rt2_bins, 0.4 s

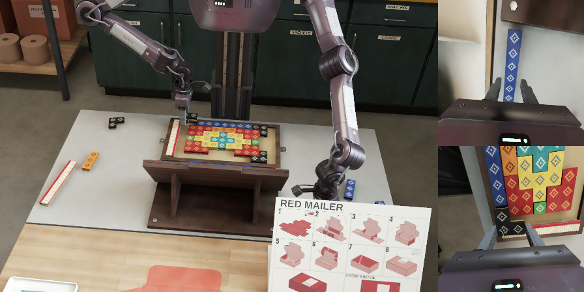R 95 -167 56, 0 0 -100, 100 -4 0, 59. L 557 305 33, 0 0 -100, -100 -5 0, 41. Base. Camera 1594 49 1204, -76 -4 -65, -8 100 2

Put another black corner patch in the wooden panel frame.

0 128 129 119 128 128 134 127 128 128 128 128 128 128 159 128 128 128
